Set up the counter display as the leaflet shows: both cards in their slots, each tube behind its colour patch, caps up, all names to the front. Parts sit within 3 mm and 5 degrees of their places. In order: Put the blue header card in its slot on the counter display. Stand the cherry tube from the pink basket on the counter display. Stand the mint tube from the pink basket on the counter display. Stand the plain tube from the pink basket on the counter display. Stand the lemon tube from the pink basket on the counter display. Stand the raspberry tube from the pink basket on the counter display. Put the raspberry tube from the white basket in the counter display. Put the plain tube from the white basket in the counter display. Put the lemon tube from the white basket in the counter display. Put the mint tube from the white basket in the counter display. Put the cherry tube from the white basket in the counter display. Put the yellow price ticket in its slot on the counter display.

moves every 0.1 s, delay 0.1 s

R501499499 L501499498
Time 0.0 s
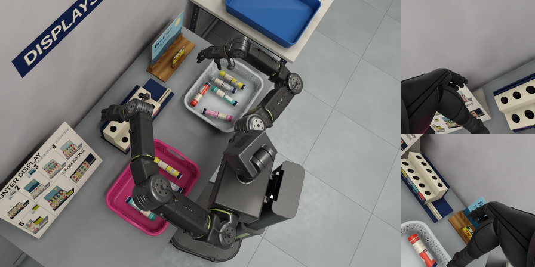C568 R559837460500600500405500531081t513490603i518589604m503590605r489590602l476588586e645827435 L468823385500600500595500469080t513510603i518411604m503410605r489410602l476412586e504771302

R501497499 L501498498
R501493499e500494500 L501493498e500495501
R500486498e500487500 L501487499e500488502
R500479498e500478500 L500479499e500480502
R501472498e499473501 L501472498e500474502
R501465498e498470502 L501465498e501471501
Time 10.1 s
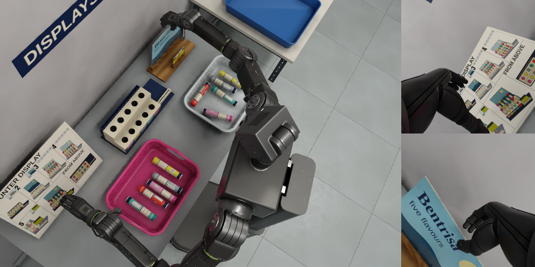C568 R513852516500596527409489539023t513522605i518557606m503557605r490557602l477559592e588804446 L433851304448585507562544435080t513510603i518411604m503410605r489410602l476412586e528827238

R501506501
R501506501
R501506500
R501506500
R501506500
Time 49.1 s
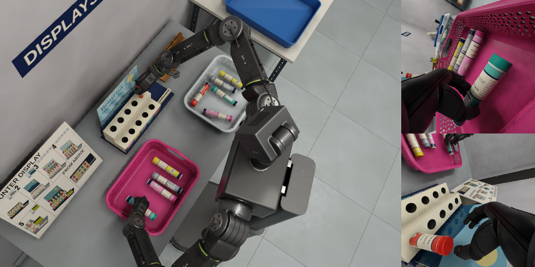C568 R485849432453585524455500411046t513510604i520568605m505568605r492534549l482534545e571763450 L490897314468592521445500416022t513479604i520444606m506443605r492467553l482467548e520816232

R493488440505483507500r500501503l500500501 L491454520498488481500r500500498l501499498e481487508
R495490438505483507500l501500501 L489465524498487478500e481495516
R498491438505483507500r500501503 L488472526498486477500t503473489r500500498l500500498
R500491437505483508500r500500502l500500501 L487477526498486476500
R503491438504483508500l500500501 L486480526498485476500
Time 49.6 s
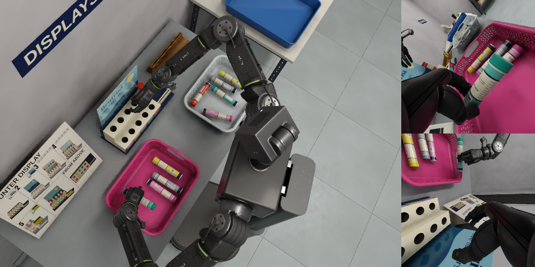C568 R482844407440578518477504403054t513506604i520572605m505572605r492534554l482533548e563759446 L486880322491598515461511408022t513479604i521444606m506443605r492467550l482466545e512811236

R505491437504483509500l500500501 L486482526498485477500t504473490r500499499l500499499
R507490438503483509500l500500501 L486484526498485477500
R509490439503483509500l500500501 L487485526498485477500
R511490439502483510500 L486486526498485477500r499499499l500499499
R514490440502483510500 L487486526498486477500
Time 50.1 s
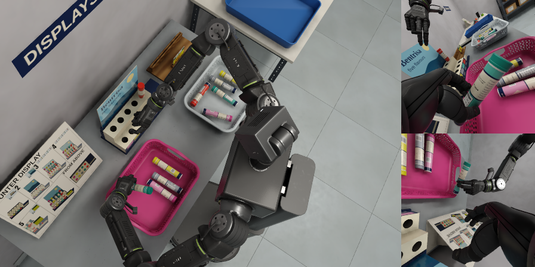C568 R484840383429570507498508400054t513506604i520572605m505572605r492534555l482533549e555759442 L481873332520597514485517403022t513479604i521444606m506443605r492466548l482465543e506813247

R516490440502484510500 L487486526498486478500
R517491442501484510500 L487487526498486478500
R517492444501485510500 L487487526498486478500r500499499
R515496449500486509500 L489488524498486479500
R511500456500488509500 L491487522498487481500
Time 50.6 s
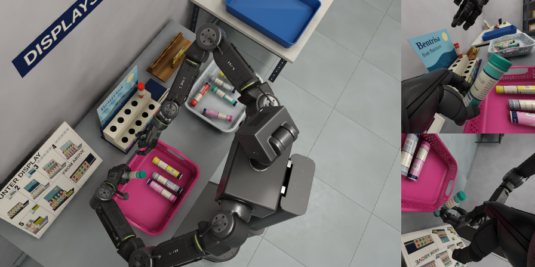C568 R489837360420560493518511402054t513506604i520572605m505572605r492534555l482533550e547761437 L477868342545587518508516402022t513479604i521444606m506443605r491465547l482465543e502814258

R503508467500491506500 L495486518499489484500
R496513478500494504500 L498485514499492488500e494495511
R495512488 L500488508499495492500
hold
R499503498
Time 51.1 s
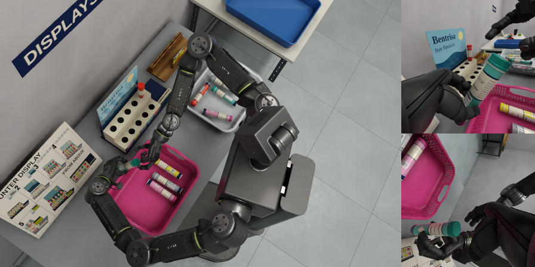C568 R489840349418554485526513404054t513506604i520572605m505572605r492534555l482533550e542768433 L475863348558578523523511403022t513479604i521444606m506443605r491464547l482465543e500813262

hold
R501500500
hold
L501499500
hold
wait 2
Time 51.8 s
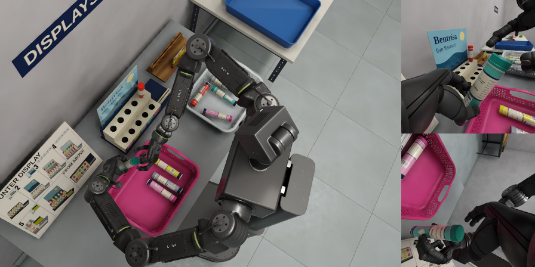C568 R489840349417554484527513404054t513506604i520572605m505572605r492534555l482533550e542768433 L475863349559577523523511403022t513479604i521444606m506443605r491464547l482465543e500813262

R502499500 L502499500
L502499501
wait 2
R500505500501498502500t500507500i499494500m500494500
R498510500501496504500t500512500i499488500m500489500
R497512500502495504500t500512500i500487500m500488500
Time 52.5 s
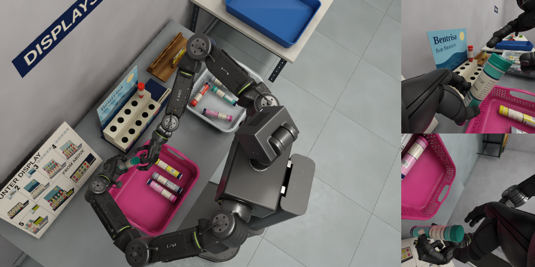C568 R489841349417553483528514405042t513512604i520566605m505567605r492534555l482533550e542770433 L475863349559578523523511403022t513479604i521444606m506443605r491464547l482465543e500813262

R497511501502496504500t500511500i500488500m500488500
Rt500510500i500490500m500489500
Rt500501500i500501500m500498500
R500501500t501506498i499498499m500498498
Rt502515496i499494498m500495497r500500498l501500498
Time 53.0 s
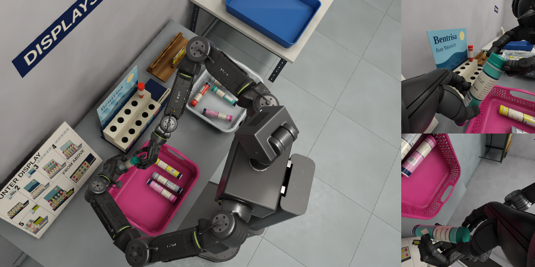C568 R488844349416551481531516406027t512519604i520558605m505558605r492534555l482533550e543773434 L475863349559578523523511403022t513479604i520444606m506444605r491464547l482465543e500813262

Rt502521494i499490497m500491496
Rt502519494i499490497r500500498
Rt502520494i498488497m500489496r500500498l500500498
Rr500500498
Rr500500498l500500498 Lt503479493i498511496m499509497
Lt501493498i499504499m500503499
Ri499489497m500490497r500500498l501501498 L501498499t500501500i500499500m500499500
L500497499t500501500i500499500
L499496499t500501500i500498500m500498500
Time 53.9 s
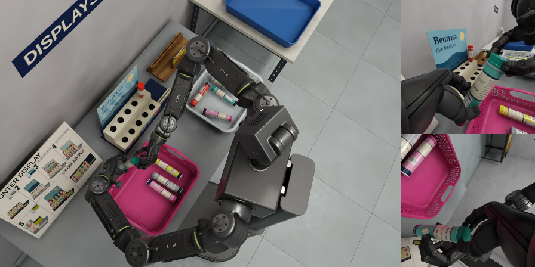C568 R488844349416551481531516406025t512520604i520557605m505557605r492534550l482534545e542773433 L475863349559577523523511403026t513481604i520443606m506442605r491464547l482465543e500813262

Rr500500498l500500499 L497493498t500502500i500498500m500498500
R502500501 L494488496t500505500i500494500m500495500r500501501l500501501
R505503507498504500500 L495485494500503502500t500503500i500496500r500502503
R509506514497508500500e513508511 L499485493499506503500m500498500r500501505l500502504
R510505524495514499500r500501499l500501499e519511514 L509491494498509504500l500501503
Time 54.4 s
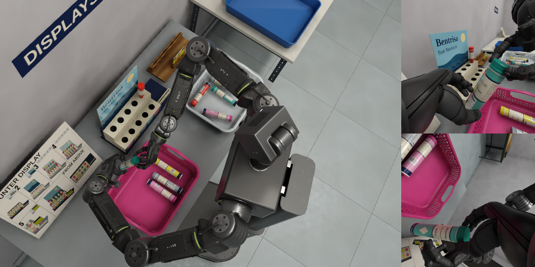C568 R488845350416551482529516406025t512520604i520557605m506557605r492534548l482534543e544775435 L473859348559578522522511403035t513485604i520437606m506437605r492466549l481466544e499811262

R509502530494519499500e524509518 L518498495497512505500t500499500r500500502l501501505
R507499535493523499500 L526505496497513505500r500500502
R505497537492525499500 L531509497496514506500l501500503
R504495538492525499500t503520494m499490496r499501499 L534513498496514506500r500500502
R503494538492525499500 L535514498496515506500r500500502l500500501
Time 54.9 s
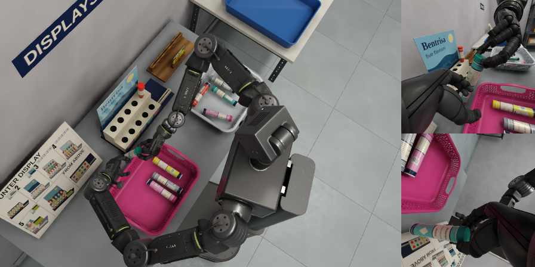C568 R490846363414552500504507400025t513520604i520557605m506557605r492535547l482535543e554778442 L480860346556582510506508401034t513484604i520437606m506437605r492466553l482467549e499810260

R503494538492525499500 L536516498496515506500
R502494538493526499500e522503511 L536517498497515506500r500500501
R502494538493526499500 L537518498497515506500
R501493538492526499500 L537518499497515505500e501504505
R501493538492526499500 L538518498496515505500
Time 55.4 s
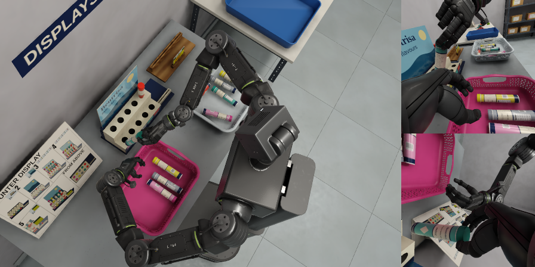C568 R491844379420555523470497405025t514520604i520557605m505557605r491536547l482535542e564780447 L494867345549587495486503401034t513484604i520437606m506437605r492466555l482467550e500812261

R501494538492526499500 L538519498496514506500
R501494538492526498500 L538520498496514506500
R501494538492526498500 L538521498496514506500
R500493539493526499500t501520494e511498504 L538522497497514506500
R500493539493526499500e509495504 L538524497497514506500
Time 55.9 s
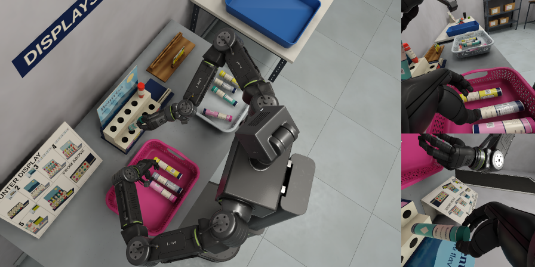C568 R491842394433561542440488421025t514520604i520557605m505557605r491536547l482535542e571780450 L508875344540590482468496406034t513484604i520437606m506437605r492466555l482467550e501815263

R499494539493525499500 L536525496497513505500
R499494538493525499500 L532525496497512504500
R498496538493525499500 L527525495498509504500
R498497537493524499500 L522525495498507503500
R497500535493522499500 L517524494
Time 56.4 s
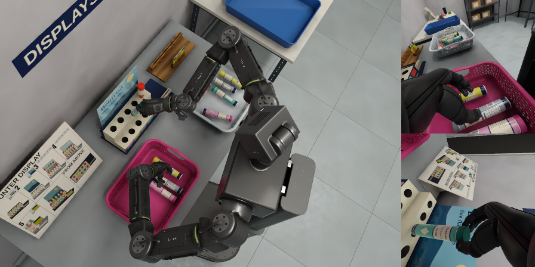C568 R490840410451567556417483447025t513520604i520557605m505557605r491536547l482535542e574779451 L520885343531591473453490412034t513484604i520437606m506437605r492466555l482467550e503819267

R495502532494520499500 L513523494499503501500
R493508526496515499500 L509520494
R491513521498510499500 L507517495
R493512513499506500500e491503497 L504512496
hold
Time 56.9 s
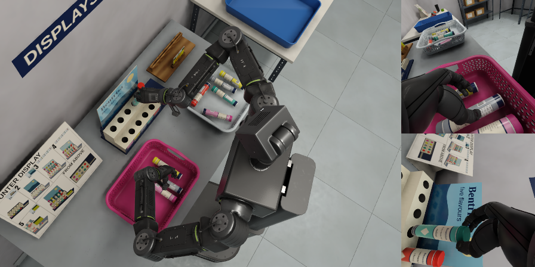C568 R488843422465571561407482468025t513520604i520557605m505557605r491536547l482535542e573781450 L524893341529591471451488414034t513484604i520437606m506437605r492466555l482467550e506822268

hold
hold
hold
hold
hold
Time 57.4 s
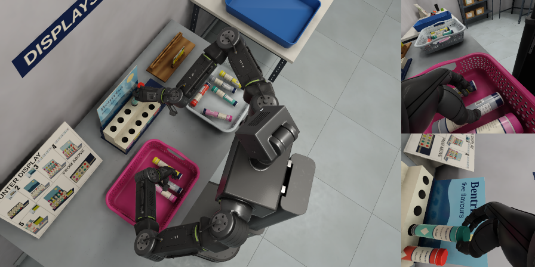C568 R487844423466571561407481469025t513520604i520557605m505557605r491536547l482535542e572780450 L524894341529591471451488414034t513484604i520437606m506437605r492466555l482467550e506822268

R500499498
L500500498
R500499497
hold
Rt500520494
hold
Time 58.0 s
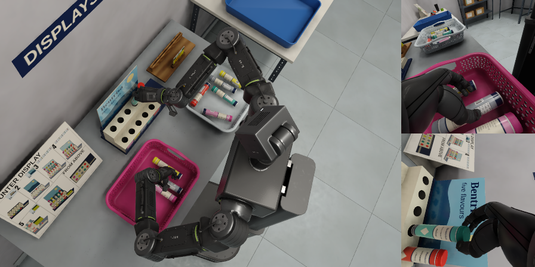C568 R487844423466571561407481469025t513520604i520557605m505557605r491536547l482535542e571780450 L524894341529591471451488414034t513484604i520437606m506437605r492466555l482467550e506822268

R501499499
hold
hold
R501501500 L501502499
R500503500501499501500 L502504498
R500505500 L503506498
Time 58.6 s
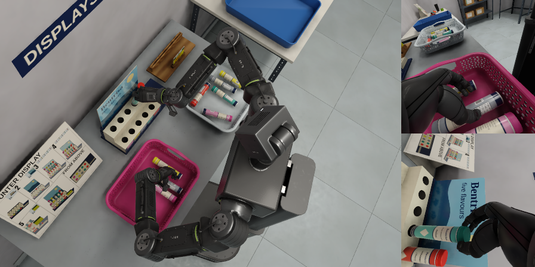C568 R487845423465571561407481469025t511520604i520557605m505557605r491536547l482535542e572781450 L524895341529591471451488414034t513484604i520437606m506437605r492466555l482467550e507823268

R501505499t503520494 L503506497
R502503498500500500500 L503506497
R502501498499500498500 L503506497
R501499498497500497500 L503507498
R500498499497500495500 L503507498
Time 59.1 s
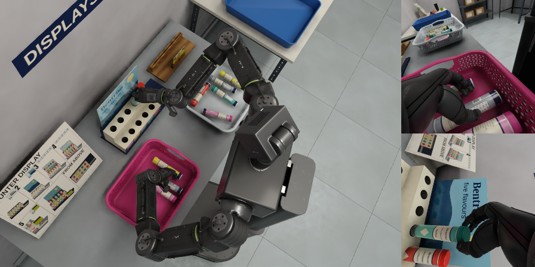C568 R487847423465572561407481469025t512520604i520557605m505557605r491536547l482535542e571781450 L525897340529591471451488414034t513484604i520437606m506437605r492466555l482467550e508824268

R498498501496500495500 L502506497
R496499502497500495500 L502505497
R495499503497500495500 L502504497e499499501
R494500503497500495500 L502503498
R494500503497500495500 L502503498
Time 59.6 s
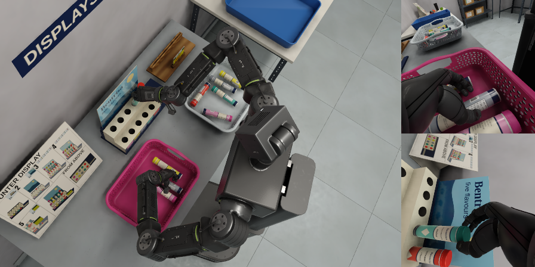C568 R486847424470576557406486469025t513520604i520557605m505557605r491536547l482535542e571779450 L525900339529591471451488414034t513484604i520437606m506437605r492466555l482467550e508824268

R494500504497500495500 L502503498
R494500503497500495500 L502503498
R494500503497500496500 L502503498
R494500503497500496500 L502503498
R494501503497500496500 L502504497
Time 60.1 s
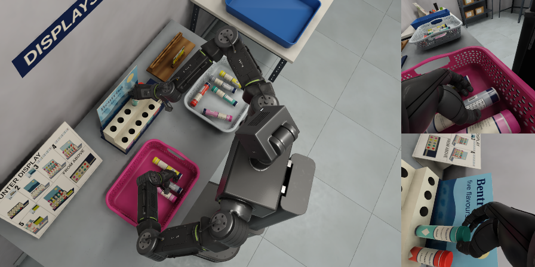C568 R483847425475580554405491470025t513520604i520557605m505557605r491536547l482535542e569778449 L526901339529591471451488414034t513484604i520437606m506437605r492466555l482467550e508824268

R495501504497500496500 L502504497
R495502503498500496500 L502504497
R495502503498500497500 L502504497
R495502502498500497500 L502504498
R495502503498500497500 L502505498
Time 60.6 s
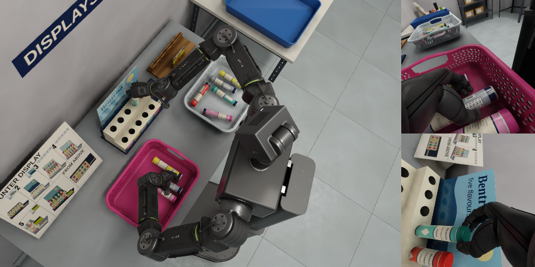C568 R481849427480583551405495470025t513520604i520557605m505557605r491536547l482535542e567777449 L527903338529591471451488414034t513484604i520437606m506437605r492466555l482467550e509825268

R495503503498500497500 L502504498
R495504503498500497500 L502503498m499500500
R496505502498500497500
R497505501
R499506500
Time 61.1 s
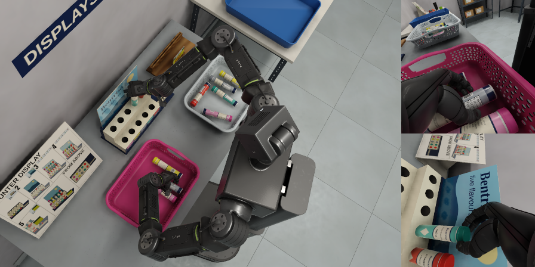C568 R479850428483585549405498470025t513520604i520557605m505557605r491536547l482535542e565776448 L527904338529591471451488414034t513484604i520437606m505437605r492466555l482467550e510826268

R500507499e495500498
R501507499
R501507499
R501507499500500500500
R501507498
